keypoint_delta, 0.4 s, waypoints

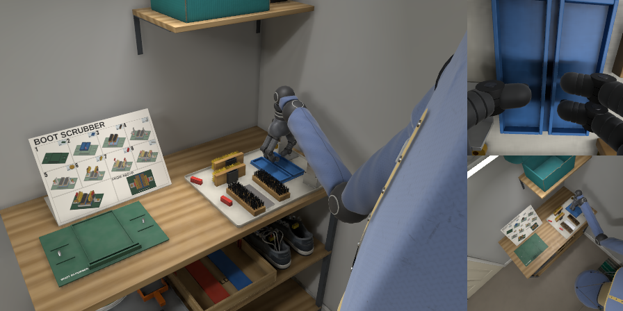R 189 848 1396, -2 100 -2, -81 -3 -59, 26, tips 0 -25 159, 15 23 160, -15 23 160. Base. Camera 901, 0 52 86, 100 -1 0

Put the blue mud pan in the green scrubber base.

R499540495494501497502500501t500500500i500500500m500500500 B500500500
